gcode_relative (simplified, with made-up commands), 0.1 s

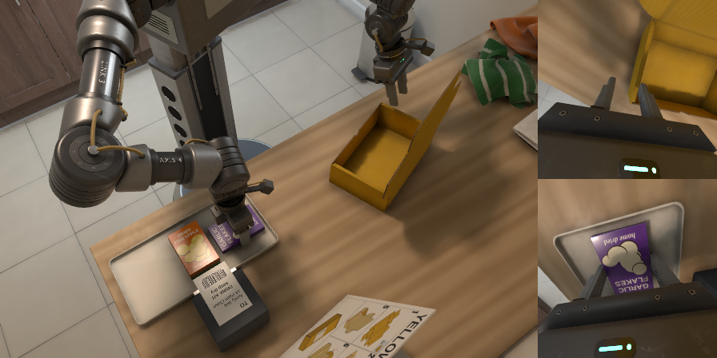R 393 -366 880, 0 0 -100, 94 -34 0, 74. L 520 142 968, 34 1 -94, 4 -100 0, 40. Base. Camera 789 -677 1825, -37 41 -83, 79 61 -5

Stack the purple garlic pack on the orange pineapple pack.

T1 G91 G1 X0.0 Y0.0 Z9.0 A0.0 B0.0 C0.0 S70.8
